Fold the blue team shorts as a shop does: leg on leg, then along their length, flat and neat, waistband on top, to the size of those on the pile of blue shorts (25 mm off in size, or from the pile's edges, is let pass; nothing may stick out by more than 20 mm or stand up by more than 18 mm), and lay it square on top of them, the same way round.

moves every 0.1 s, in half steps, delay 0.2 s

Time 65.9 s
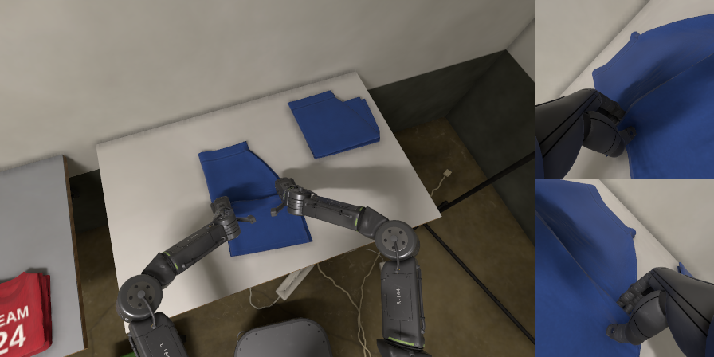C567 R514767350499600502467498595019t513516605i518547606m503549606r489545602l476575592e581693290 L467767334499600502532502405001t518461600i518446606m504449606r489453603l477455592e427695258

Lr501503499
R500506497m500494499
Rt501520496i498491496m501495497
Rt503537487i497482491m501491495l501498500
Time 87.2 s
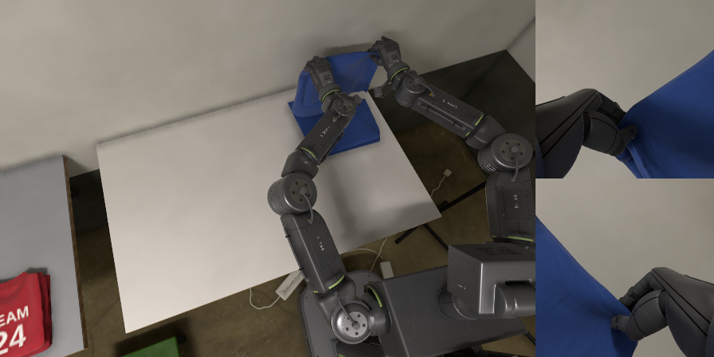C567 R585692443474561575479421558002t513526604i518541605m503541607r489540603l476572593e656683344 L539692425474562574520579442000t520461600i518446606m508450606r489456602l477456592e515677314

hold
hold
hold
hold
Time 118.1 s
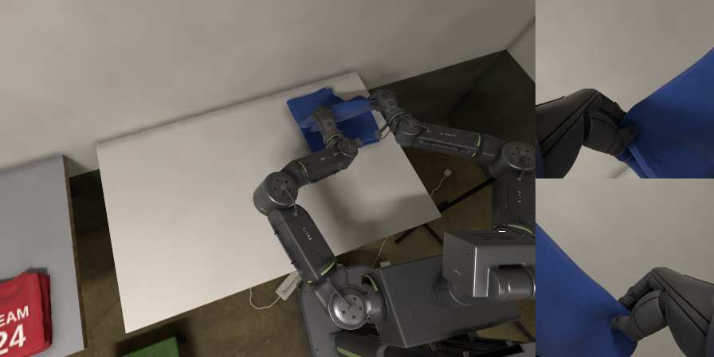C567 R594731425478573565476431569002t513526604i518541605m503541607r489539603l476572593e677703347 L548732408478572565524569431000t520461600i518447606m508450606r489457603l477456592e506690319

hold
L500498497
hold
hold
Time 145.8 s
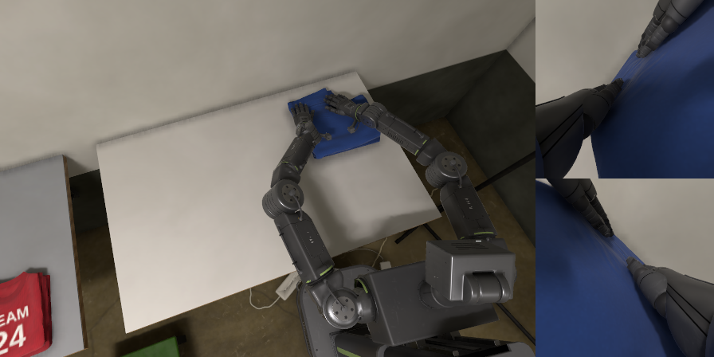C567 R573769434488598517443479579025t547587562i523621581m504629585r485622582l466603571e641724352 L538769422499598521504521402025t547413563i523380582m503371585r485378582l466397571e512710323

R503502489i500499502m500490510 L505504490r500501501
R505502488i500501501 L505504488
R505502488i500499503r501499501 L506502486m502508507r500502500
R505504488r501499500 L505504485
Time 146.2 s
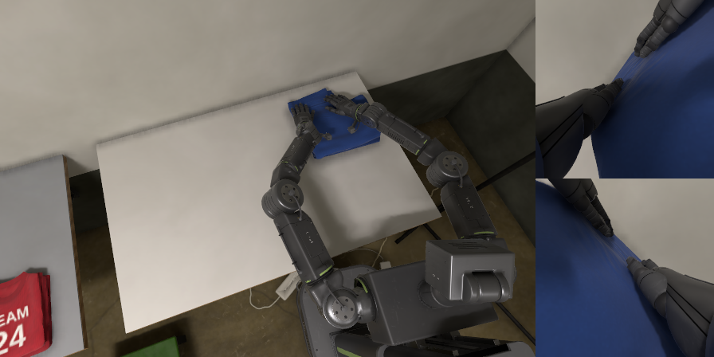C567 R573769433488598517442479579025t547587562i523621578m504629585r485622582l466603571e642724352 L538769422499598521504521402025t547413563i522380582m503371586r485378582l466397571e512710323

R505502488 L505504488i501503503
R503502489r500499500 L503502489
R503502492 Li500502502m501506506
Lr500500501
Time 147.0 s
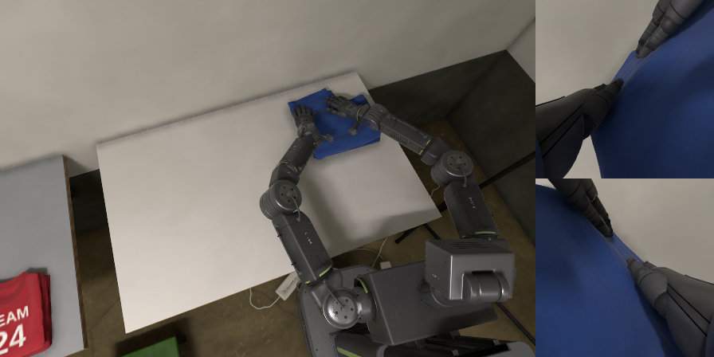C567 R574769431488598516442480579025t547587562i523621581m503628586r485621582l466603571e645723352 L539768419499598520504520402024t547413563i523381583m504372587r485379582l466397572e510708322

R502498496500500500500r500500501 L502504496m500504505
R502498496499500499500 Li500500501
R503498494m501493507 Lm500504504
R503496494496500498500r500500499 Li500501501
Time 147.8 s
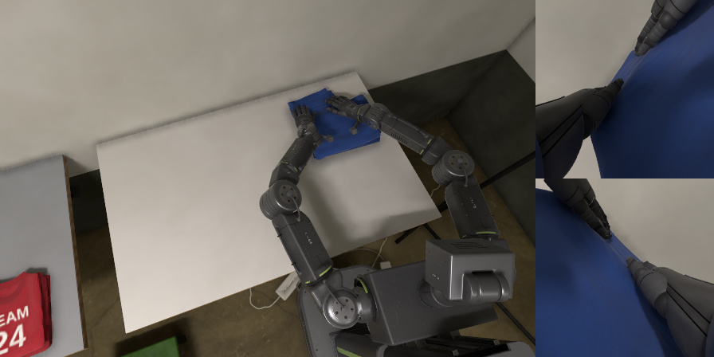C567 R574767431488598516442480579023t547587562i523620581m504625590r485621582l466603571e645722352 L539769419499598520504520402024t547413563i522381583m504372586r485378582l466397572e510708322

R472494517498502507500m500501499 Li500498497m500503504
R468498521500502508500m500503497
R469502520500504508500m500505495 Li500498496
R478506514 Li500499496
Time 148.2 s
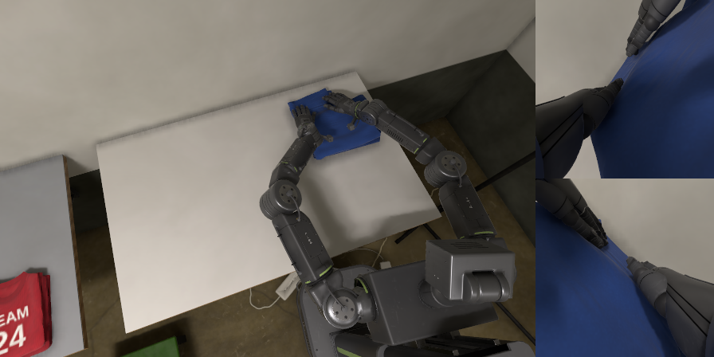C567 R570766434485598514444480580022t547587562i523620581m504624591r485621582l466603571e639723352 L539769419499598520504520402024t547413563i522380583m504372586r485378582l466397572e510708322

R485510508500502506500m500503496 Li500498495m501503503
R494512503 Li500497494
R499510499 Li500499497
R502508496 Li500501502m500503503
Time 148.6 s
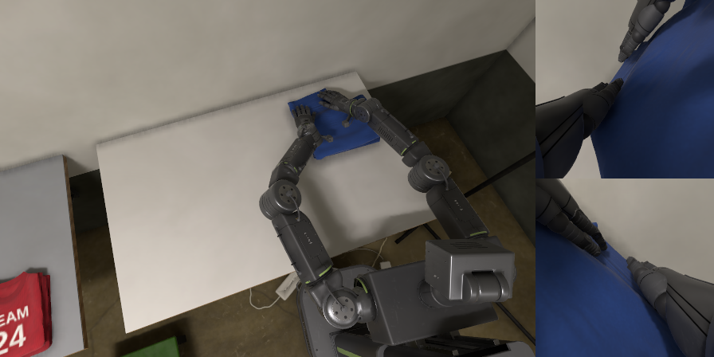C567 R566767437481597513445478581025t547587562i523620581m504628586r485621582l466603571e625725348 L539769419499598520504520402026t547413563i522378578m504371586r485378582l466397571e510708322

R503504494
Li500502504
Li500502503
Li500501502
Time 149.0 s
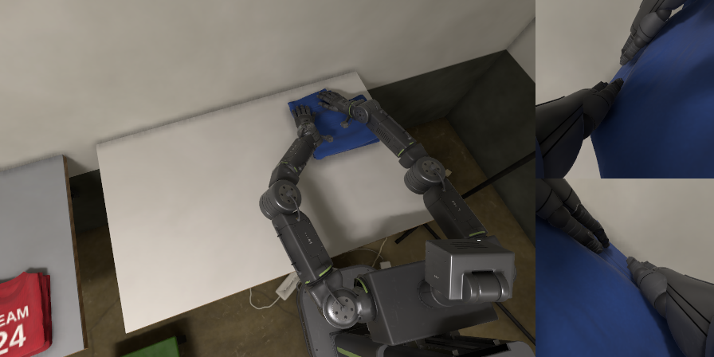C567 R566769437481597513446478581025t547587562i523620581m504628585r485621582l466603571e624726348 L539769419499598520504520402025t547413563i522379579m504371586r485378582l466397571e510708322

Lm500503503
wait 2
R502500493 Li500501501
hold
R503502494 Lr500501501
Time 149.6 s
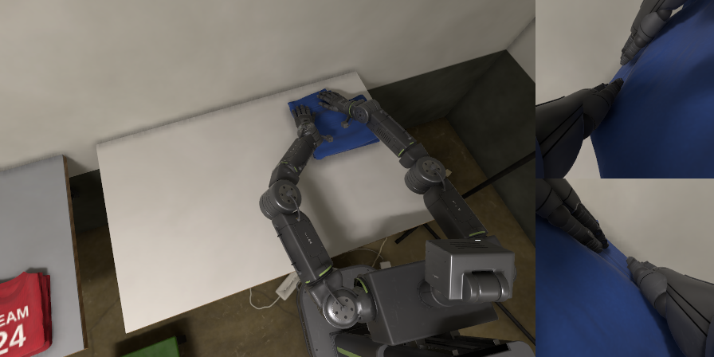C567 R566769437481597513446478581025t547587562i523620581m504628585r485621582l466603571e624726348 L539769419499598520504520402025t547413563i522379581m504371585r485378582l466397571e510708322

Li500501501
hold
R503500494
R503500492
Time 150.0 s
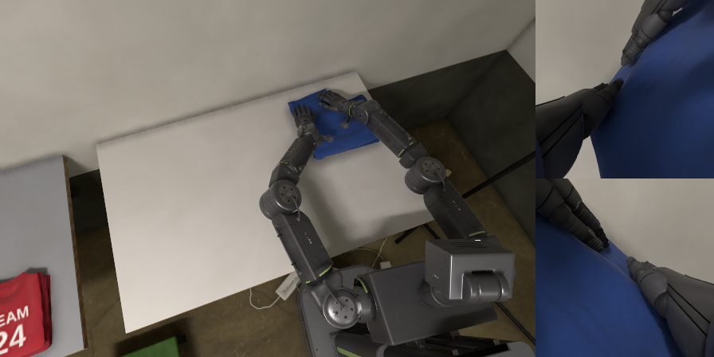C567 R566769437481597513446478581025t547587562i523620581m504629585r485621581l466603571e625726348 L539769419499598520504520402025t547413563i522380581m504371585r485378582l466397571e510708322

R503500489 Li500501502r500501500
R506500486
R507500483m500500501
R508500482m499500501
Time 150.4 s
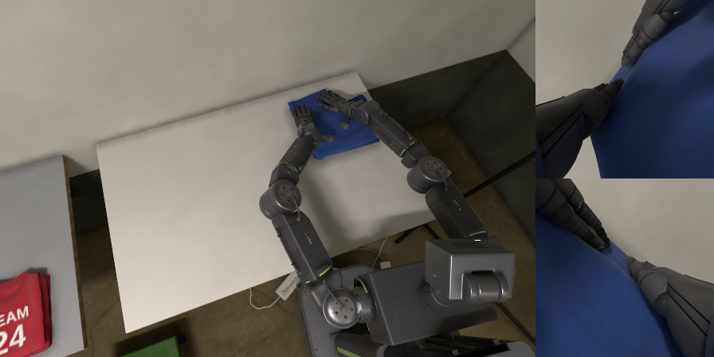C567 R566769436481597514446478581025t547587562i523620581m504629585r485622581l466603571e627726349 L539769419499598520504520402025t547413563i522379581m504371585r485379582l466397572e510708322

R505500482 Lr500501502
R507500483
R507500483m500499502
R507500483i499500501r500500501 Li500501501r500500501
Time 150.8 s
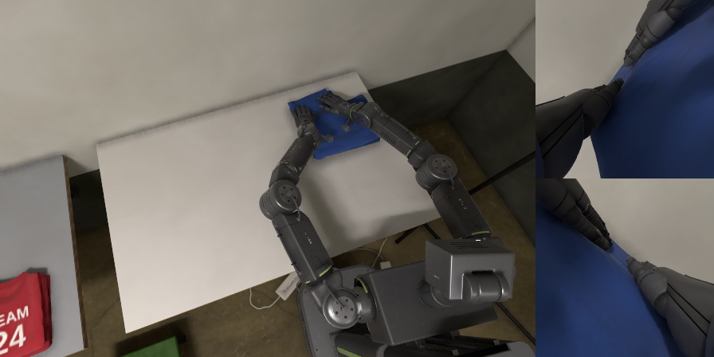C567 R567769434481597514446478581025t547587562i523621581m503630585r485622581l466603571e635726351 L539769419499598520504520402025t547413563i522380582m504371585r485379582l466397571e510708322

R507500483
R506500486m501499501 Li500501500
R503500489m501500500 Lr500500499
Ri500499501 Lr500499498
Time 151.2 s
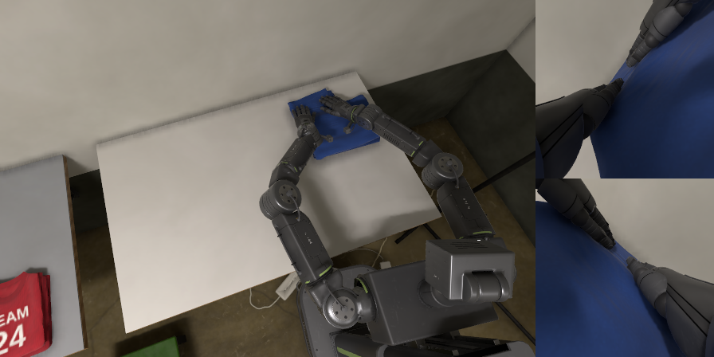C567 R568770432481597514446478581026t547587562i522621581m503630585r485622581l466603571e639726351 L539769419499598520504520402025t547413563i522380582m504371585r485378582l466397572e510708322

Rm500498502 Li500500501
R502500496m500498502 Lr500499498
Ri501499501r500499502
Rm501497502 Li500501501r500499498
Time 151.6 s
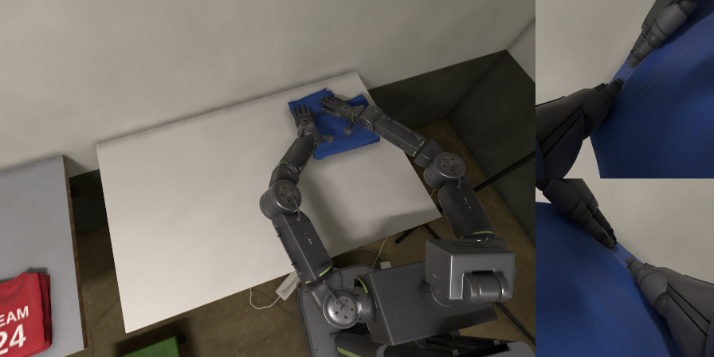C567 R568770431481597514446478581026t547587562i522621581m503630585r485622581l466603571e640725352 L539769419499598520504520402025t547413563i523379581m504371586r485379583l466397572e510708322

R502498496r500498502 L502500496r500499497
R502486496m501497503e494490500 L502488496r500499497e504490502
R500470497e494472500 L500470497i500501500m500502504r500499497e503472503
R502450496m500498503r500498501e494456500 L500450497r500498495e504458502
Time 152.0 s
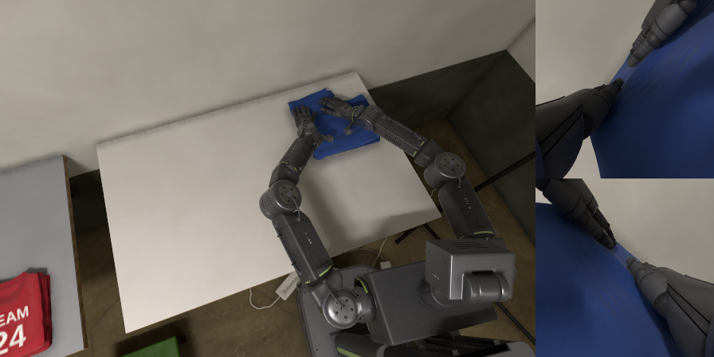C567 R568769431481597514446478581025t547587562i523620581m504628585r485621583l466603571e640725352 L539769419499598520504520402025t547413563i522379581m504371586r485379583l466397572e510708322

R502438496m500501499r500502496e494450500 L502440496i500500499m500499500r500498497e504454502
R502446496i500500499m499502498e494458500 L502446496m500498498r500498497e503460503
R502454496e493462498 L503454497i500499500m500498497r500500501e503462503
R500456497e493458498 L501454499e504458504
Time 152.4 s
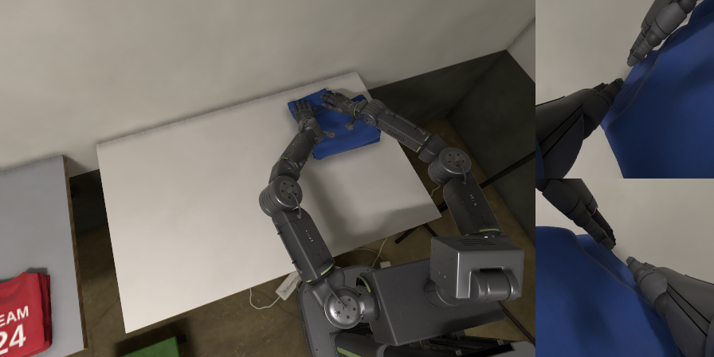C567 R568760431481597514446478581024t547587562i523620582m504628587r485618586l466603571e641716352 L539759419499598519504519402024t547413563i522380581m504372587r485377580l466397572e510699321

R502458496e493456498 L501458499e506458503
R502468496e493466498 L500470497r500501501e506468503
Ri500500501
hold
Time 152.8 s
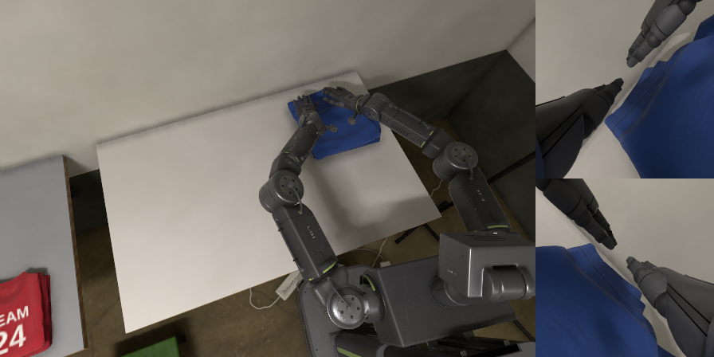C567 R568753431481597513446478581025t547587562i523620581m503628586r485619585l466603571e640710352 L539752419499598519504519402025t547413563i522379581m504371586r485378582l466397572e510693322

hold
hold
hold
R505496493i500500499 L502496493
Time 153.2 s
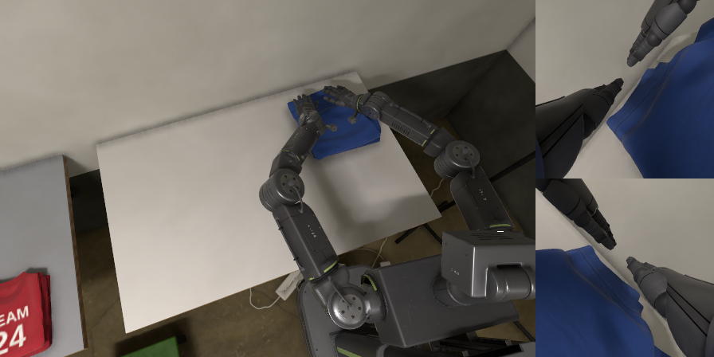C567 R568752431481597513446478581025t547587562i523620582m503628586r485619585l466603571e640708352 L539752419499598519504519402025t547413563i522379582m504371586r485378582l466397572e510691322

R510494491 L505494490500498500500
R521490484499502499500 L508490482500496500500
R528484477499504499500r500499500 L511486474500494500500
R540478469500506497500r500502497 L514480465499494499500
R549476464499508496500i500500501 L518476457497492500500
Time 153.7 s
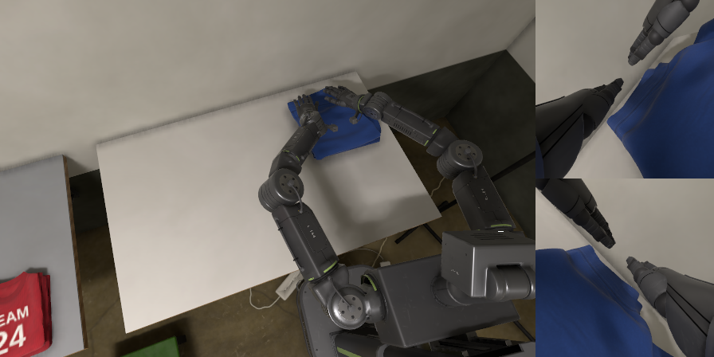C567 R569752430481597513446478581024t547587562i523620581m503628586r485619585l466603571e643707352 L540751418499598519505519402025t547413563i522379582m504371586r485378582l466397572e510690321

R556472460499510496500 L521474451497490500500
R559472455497510494500 L522474447497488500500
R560472453497510494500 L523476444497488500500e493472490
R559476452497510494500 L524476446497488500500e496470490
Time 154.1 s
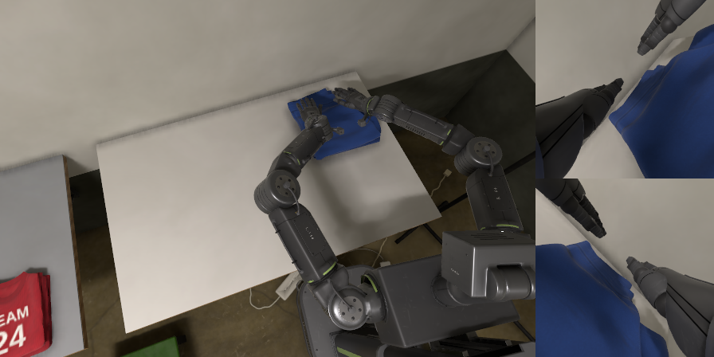C567 R577748425484598514449480584025t547587562i523620581m503628586r486619586l466603571e655703352 L543747411498598518510518402025t547413563i522379582m504371586r485378582l466397572e507686319

R556478452496512493500i500500499 L525480445494486500500e500472492
R553482452496512493500 L527482446494486500500e503478494
R551486452495514494500 L527486446494486500500e504480496
R548488451495514494500 L525488447496486498500e506482497
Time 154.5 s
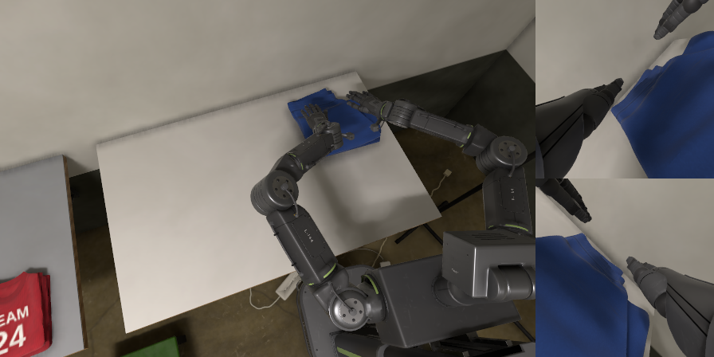C567 R588744417488598514455482587024t547587562i523620582m503629586r486619585l466603571e668699350 L547743402497599516518516403025t547413563i522379582m504371586r485378582l466397572e505681316

R543490453495514494500 L525490450496486498500
R539492457495512494500i500500501 L524492454494488500500
R532494463495510494500 L519494461494490500500
R526496472496508496500i499500500 L516496470496492498500
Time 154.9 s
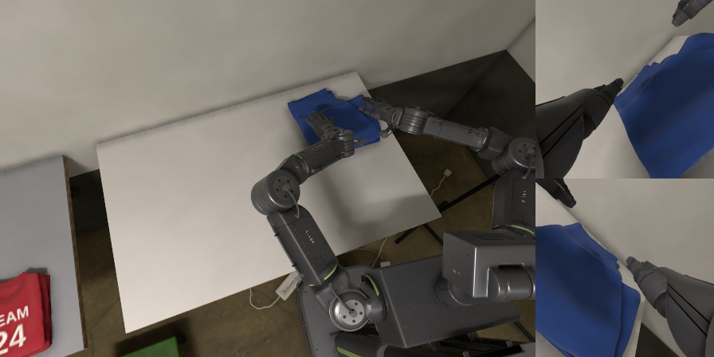C567 R597741408493599513462485591025t547587562i523620581m503629586r486619585l466603571e677696347 L552741392497599513527514405025t547413563i522379582m504371586r485378582l466397572e506677315

R517496480497506497500 L511498476
R512498486 L508498485497496500500
R505498490499502499500 L503498492
L502498496
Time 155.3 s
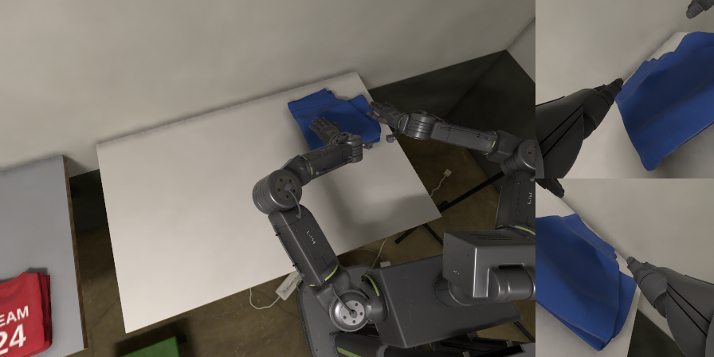C567 R602741403496599511467488594025t547587562i522620582m503629586r486619585l466603571e681695345 L555741387497599511532511406025t547413563i522379582m504371586r485378582l466397572e506676315

hold
hold
Rr500499500
Rr500502497
R499498501
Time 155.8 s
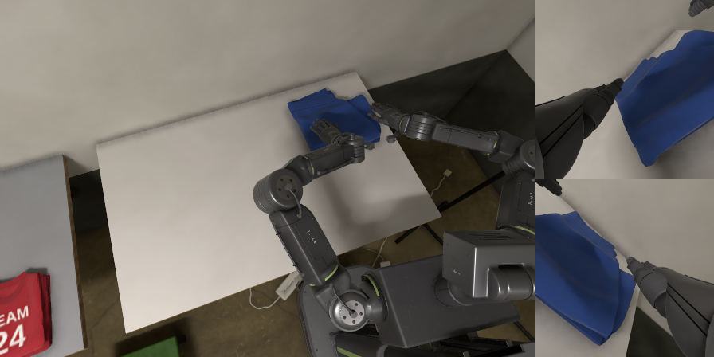C567 R603741402496599510467489594025t547587562i522620581m503629586r486618587l466603571e682695345 L555741386496599510533511406025t547413563i522379582m504371586r485378582l466397572e507675315

hold
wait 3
Lt503501500i500501501
Lt516516509i498508508m500505505r500502502
Lt518540525i497515514m500515513r501509508l502502503
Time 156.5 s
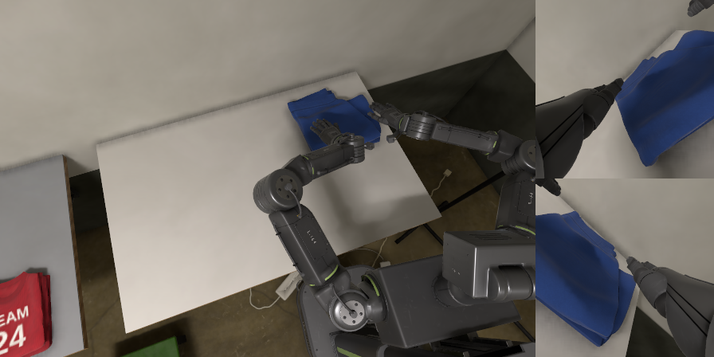C567 R603741403496599510467489594025t547587562i522620581m503629586r486619586l466603571e681695345 L555741386496599510533510406025t547413563i522379582m504371586r485378582l466397572e507675315

Lt500564537i496527519m500529517r503516513l505506507
Lt464578535i497521514m500531515r503522515l508511511
Lt450564520i498517509r503518511l508512511
Lt459540505i499508504m500513503r502515507
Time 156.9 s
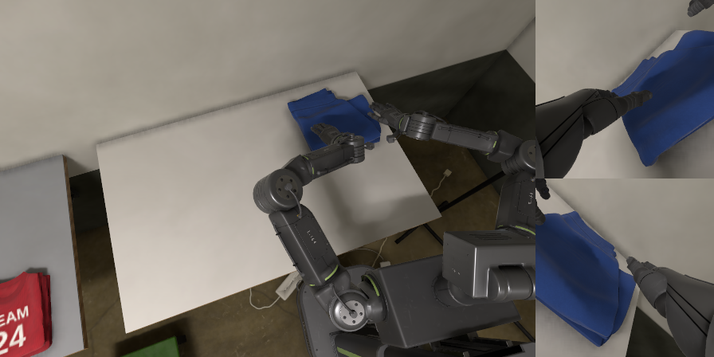C567 R603741403496599510467489594025t547587562i522620581m503629586r486619585l466603571e681695345 L555741386496599510533510406050t561457592i519399598m504392600r487389592l469400576e507675315

Lt479519497r501510504l503506504
Lt492507498
Rr499503496
Rt509494504i500496505m500498502 Ll501501501
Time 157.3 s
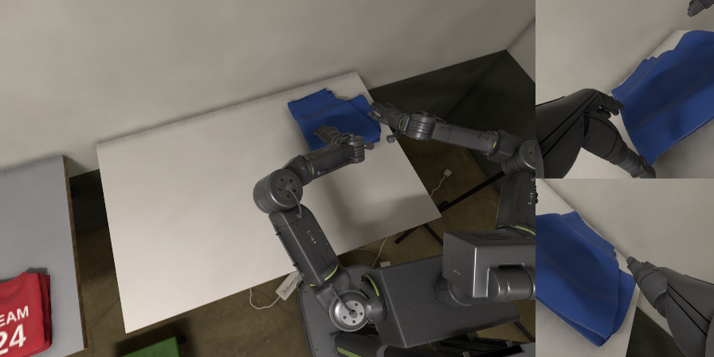C567 R603741403496599510467489594025t547587562i522620581m503629586r486619585l466603571e681695345 L555741386496599510533510406081t514510604i518411604m504410605r489409602l476412585e507675315

Rt519473518i498488513m500489510r500498502l501499502 Ll501500500
Rt512447532i497480517m500476516r502491508l503496505
Rt484427539i496474518m500472516r503478514l506491510
Rt452425527m500472511r503476513l507490510 Ll499498499
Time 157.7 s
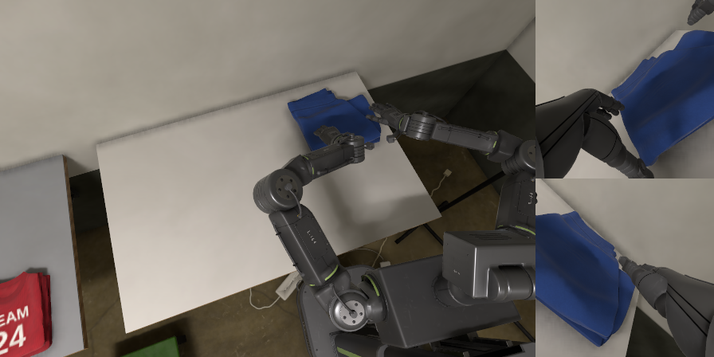C567 R603741403496599510467489594031t560575571i521614589m503623591r486618587l467603572e681695345 L555741386496599510533510406081t513510603i518411604m504410605r489410602l477413586e507675315

Rt454449512i499487506r502481508l507489510
Rt469471500
Rm500497500
Rt495495498l501498502
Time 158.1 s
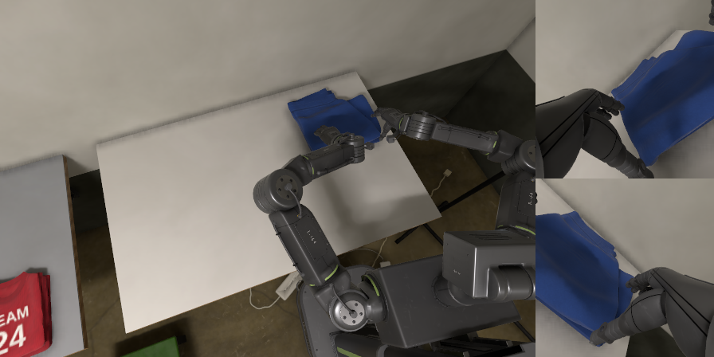C567 R603741403496599510467489594080t518494605i518589604m504591606r489591602l475589584e681695345 L555741386496599510533510406081t513510603i518411604m504410605r489410602l476412586e507675315

Rl501500501
R499500499t498504501i500491502m500495500r500495500l501497502 Lt500496501i500504501m500505500r500505500l500503502
Rt499510502i500490502m500490500r500489500l501492504 L500500497t500491501i500510501m500510500r500510500l501508504
R499504499t499510501m500488500r500488500l501490505 L500504497t500489501i500512501m500511500r500512500l501509505
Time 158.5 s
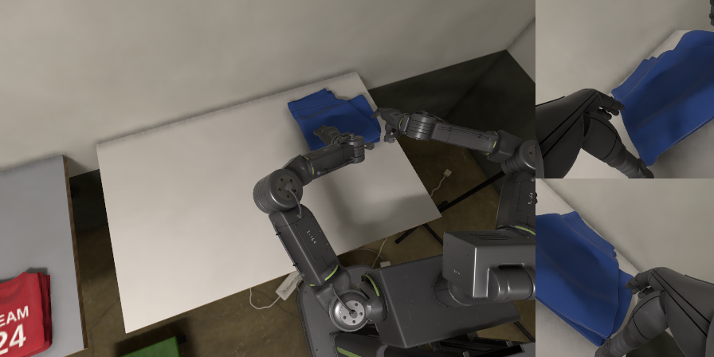C567 R603741403496599510467489594080t513490603i518589604m504590605r489591602l476588586e681695345 L555741386496599510533510406081t513510603i518411604m504410605r489410602l476412585e507675315

R499508499i500495500m500490500r500490500l500495502 L500508497t500494500i500505500m500510500r500510500l501508504
R499512499499500501500t500503500i500497500m500495500r500495500l500497501e494500503 L500512500t500495500i500504500m500505500r500505500l500502501
R499516499497500500500t500504500i500497500m500497500r500497500 L500516500i500501500m499500500r500503500l500503501
R497520500t500509500i500497500 L500520500499500499500t500483500i500510500m500503500
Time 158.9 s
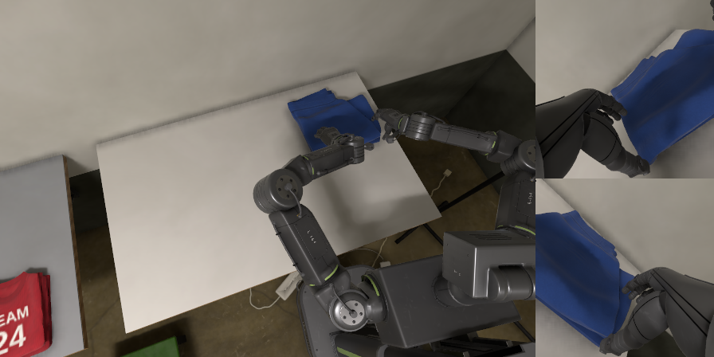C567 R602742403496599510467489594065t512500605i518578606m504577605r489577602l477577591e681696345 L555742386496599510533510406065t513500604i518422605m504423605r490423602l477421590e507676315

R497522500t500501500i499500500 L500524500t500498500i500502500m500502500
R497526500499500499500t500505500i500498500m500498500l499503499 L500526500t500487499i500506500m500505499e504512507
R497526500t500498500i500499500m500499500 L499528499499500499500t500506500i500497500m500500499e504512507
R496528501i500499500 L499528499m500499500
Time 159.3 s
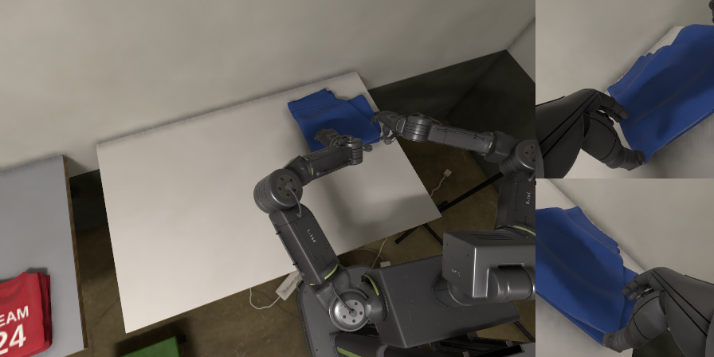C567 R602746403497600509467490594058t513505605i518576606m504576605r489576602l478574592e680696346 L555746386497600509533510406052t513491605i518428606m504425605r490424602l477423591e507678316

R496526501497500500500m500501500 L499528501
R496526501 L500526500499502499500
R497524500 L500524500
R499522501 L500520500
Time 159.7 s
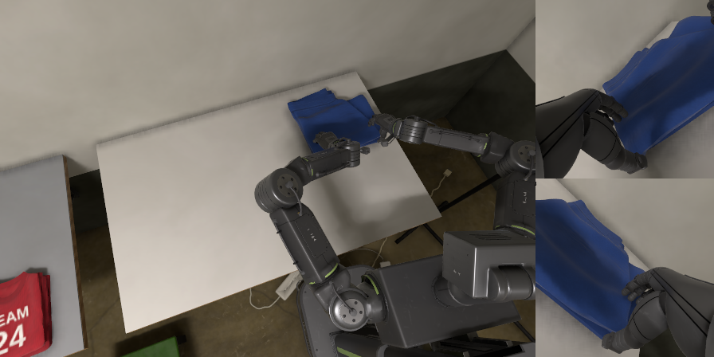C567 R601751404497600507467492594058t512504605i518575606m504575605r489576602l477575592e679699346 L555751387497600508533509406058t513495605i518426606m504425605r490424602l477423591e508680317

R500518500 L500518500
R499514499 L500514500499500501500
R499508499499500499500 L499510499
hold
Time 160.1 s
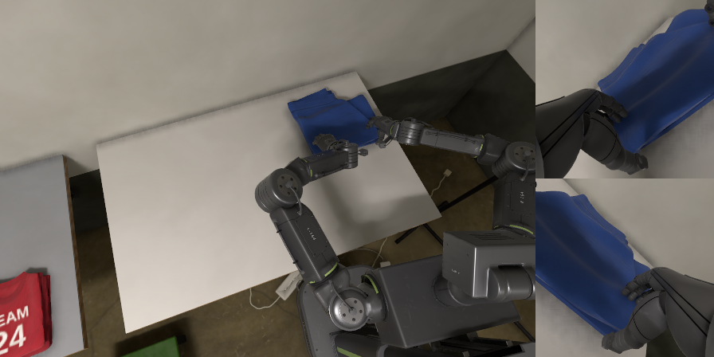C567 R601755404497600507467493594058t512504605i518575606m504575605r489576602l477575592e678701347 L555755387498600508532508406058t513496605i518425606m504424605r490424602l477423591e508683318

R499500499
hold
hold
L501500499499500499500
R501500499497500500500 L501502499497498497500
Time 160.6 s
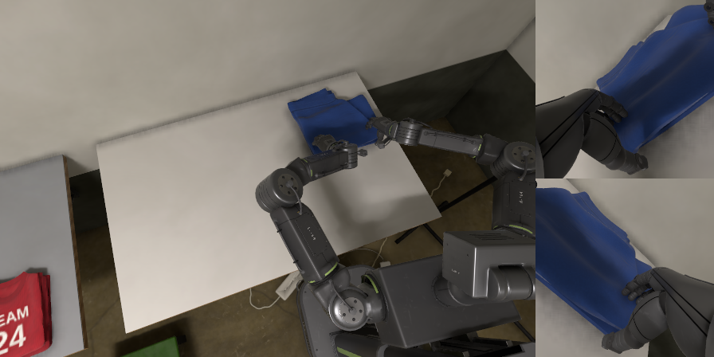C567 R601756404498600506467494594058t512504605i518575606m504575605r489576602l477575592e678701347 L555756387497600507532507406058t513496605i518425606m504424605r490424602l477423591e508684319

R500502500496500498500 L500504500494498497500
R500504500494500500500 L499504499494498497500
R499504499496500498500 L499504499494500497500
R499502499496500498500 L499502499494500497500
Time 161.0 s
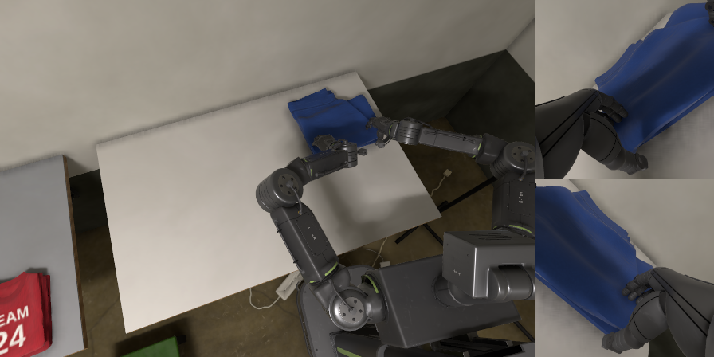C567 R601756404498600504467495594058t512504605i518575606m504575605r489576602l477575592e677701347 L555756387499600505533505406059t513496605i518425606m504424605r490424602l477423591e508684319

hold
R500500497
hold
hold
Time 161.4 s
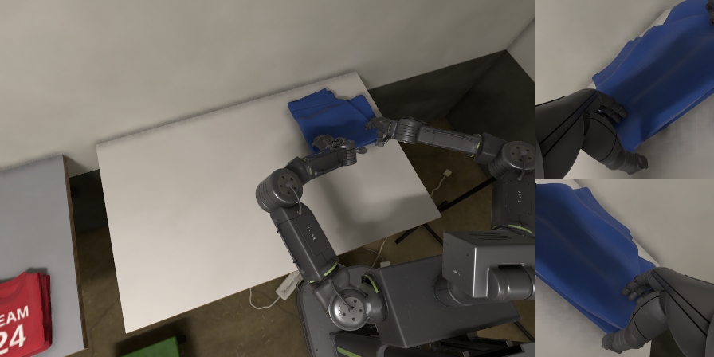C567 R601757404499600502467498595058t512504605i518575606m504575605r489576602l477575592e676701348 L555757387500600502533501406059t513496605i518425606m504424605r490424602l477423591e508684319

hold
hold
L499500499
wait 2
R499498501t500505500i500496500m500494500r500494500l500495500 L499498501t500496500i500504500m500506500r500506500l500508501
R498498504t500510500i500490500m500489500r500489500l500489500 L498498504t500491500i500510500m500511500r500511500l500513501
R497498506t500511500i500490500m500488500r500488500l500489500 L498498504t500490500i500511500m500512500r500512500
R497498506t500510500i500490500m500495500r500495500 L498500504t500490500i500510500m500507500r500505500l500504500
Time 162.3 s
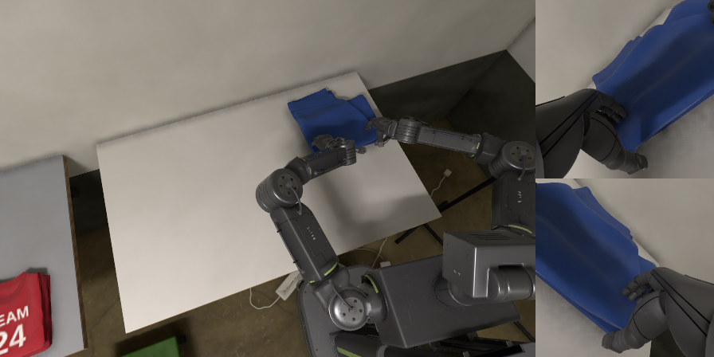C567 R601757404499600502467498595054t513506605i518573606m504573605r489573602l477572592e676701348 L555757387500600502533502406055t513494605i518427606m504427605r490427602l477428592e508685319

R497498506t500503500i500495500m500495500r500495500l499501499 L498500504t500497500i500505500m500505500r500505500l500502500
R498500504t500503500i500496500l499500500 L497498506t500497500i500503500m500503500
R498500504t501507499i500495499m500496499r500493500l500496500 L497498506t500494499i500505499r500505500l500504500
R497500506t502525493i500486497m500493498r500493500l500493500 L497498506t502476493i500514496m500506498r500507500l500506500
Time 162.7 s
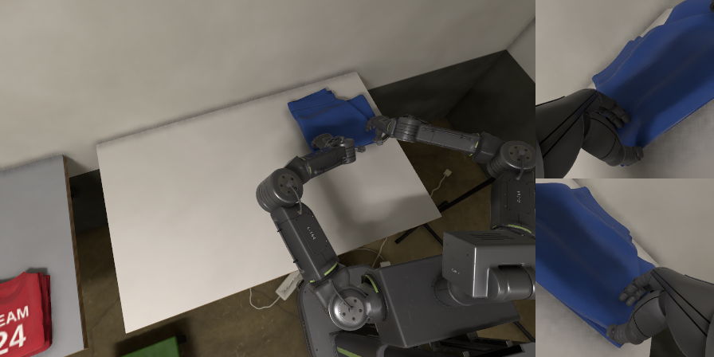C567 R600757406499600502467498594034t513516605i517562606m504563606r489563602l477565592e675702348 L555757389500600502533501406035t513485605i518438606m504438605r490437602l477436592e508685319

R497498506t503533487i500481494m500490497r500494500l500493500 L497500506t503465487i499520494m500510497r500507500l500507500e510496505
R496498504t502521493i500487497r500495500l500495500 L497498506t502476492i499514497m500508498r500506500l500506500e508496503
R499498501t500502500i500497500m500496500r500495500l500495500 Lt500494499i500506500m500504500r500505500l500506500e506500503
Rt498476507i500513503m500508502r500506500l500506500 Lt500500501i500505500r500505500l500505500
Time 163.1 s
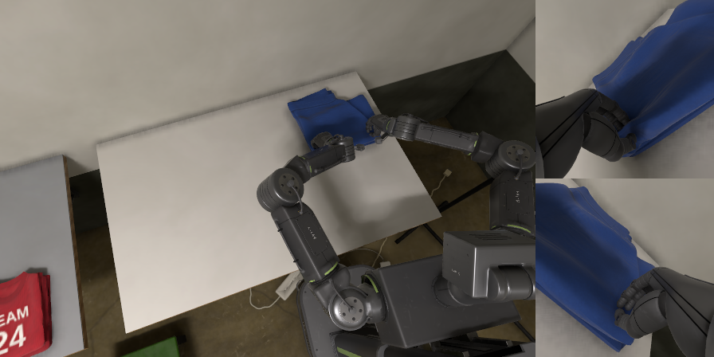C567 R600757407499600502467498595000t514542597i518548602m504553603r489555602l477557592e674702348 L554757390500600502533502406007t514466600i517447604m504445603r490445602l477443592e509684320

Lt500502502i500504500m500501501r500505500l500505500
Lt500502501m500501501r500505500l500504500
Lt499502501i500502500r500504500
Lr500504500l500503500
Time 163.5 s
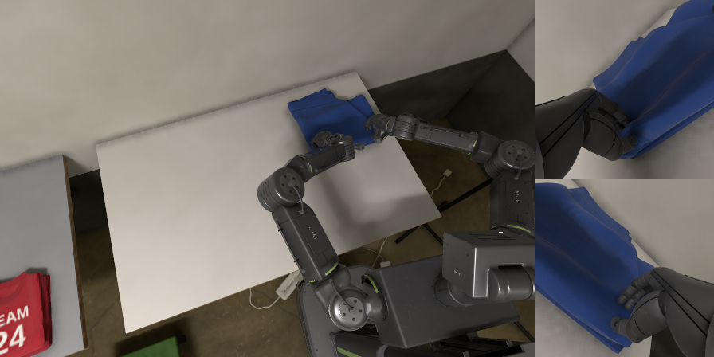C567 R600757407499600502467498594024t513522604i518558605m504560605r489560602l476561592e674702348 L554757391500600502533502406010t514470603i517449605m504447604r489449602l477448592e509684320

Lt499501500m500501500
hold
hold
R499496496t500496500i500505500m500504500r500504500l500505500
R500494494t500490500i500510500m500510500r500510500l500510500 L500498497t500500501
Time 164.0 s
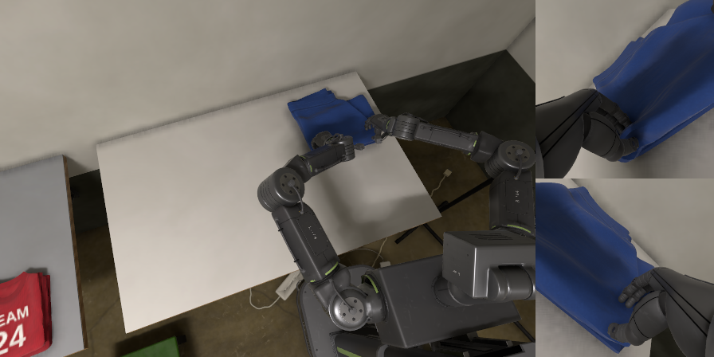C567 R600757407499600502467498594031t512518604i518561605m504561605r489561602l476563592e674702348 L554757391500600502533502406012t513474604i517450605m504448605r489453603l476452592e509684320

R502494490t500486500i500514500m500513500r500513500l501511500
R502494490r500511500
R502496490 Lr500501500l500501500
R502498490l500503499 Lr500502500
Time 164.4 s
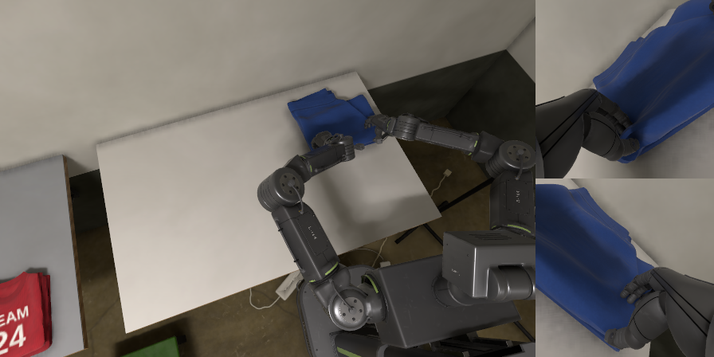C567 R600756407499600502467498595051t512508604i518572605m504571605r489572603l477574592e675702348 L554757390500600502533502406013t513475605i517450605m504448605r489453603l476452592e509684320

R502498490l500502499 Lm500501500
R503500489503500500500
R505500490507500502500
R503504492510500502500
